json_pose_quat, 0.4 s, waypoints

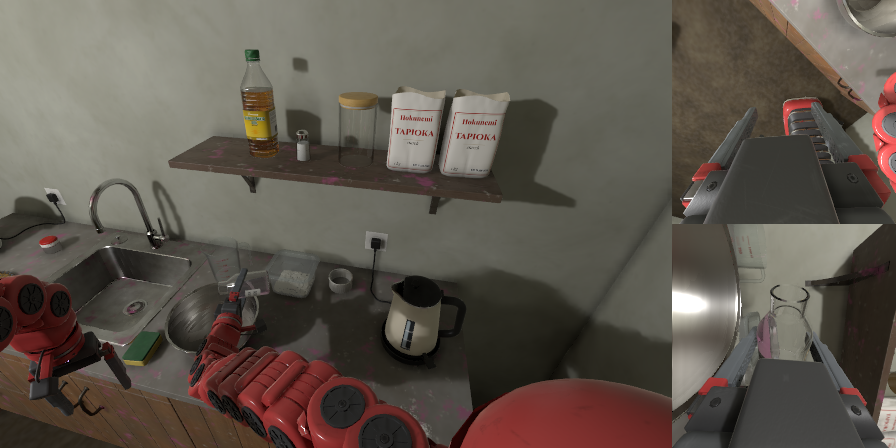R 853 -164 208, 85 -53 -3, -4 -11 99, 69. L 655 170 257, 0 0 -100, 0 -100 0, 80. Camera 163 -46 840, 71 -44 -55, -52 -85 0
{"right": {"position": [0.853, -0.164, 0.208], "rotation": [0.589, 0.647, 0.310, 0.372], "gripper": 0.069}, "left": {"position": [0.655, 0.170, 0.257], "rotation": [0.000, 1.000, 0.000, -0.001], "gripper": 0.080}}

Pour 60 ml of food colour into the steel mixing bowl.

{"right": {"position": [0.854, -0.162, 0.208], "rotation": [0.610, 0.625, 0.337, 0.352], "gripper": 0.059}, "left": {"position": [0.655, 0.169, 0.257]}}
